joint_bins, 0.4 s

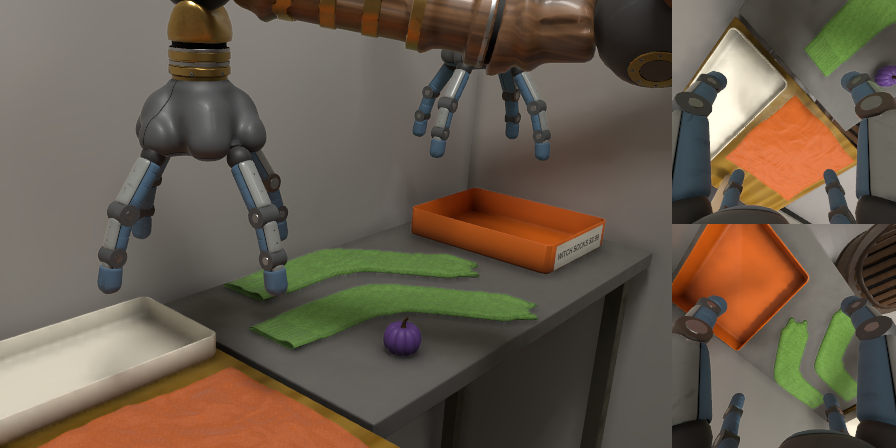R joints 63 54 -86 99 55 -99 -58, 656 -362 207, 0 0 -100, 0 100 0, 195, tips 0 -110 179, 109 0 179, 0 109 179, -109 0 179. L joints -59 47 85 97 -47 -98 57, 653 181 155, 0 0 -100, 0 -100 0, 195, tips 0 110 179, 110 0 179, 0 -110 179, -110 0 179. Torso joints 535. Base. Camera 67 646 430, 62 -72 -31, -75 -66 4

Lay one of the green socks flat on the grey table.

128 128 128 128 127 128 128 255 128 128 128 128 128 128 128 128 128 128 128 128 128 128 128 128 128 128 128 255 128 128 128 128 128 128 128 128 128 128 128 128 99 128 128 128
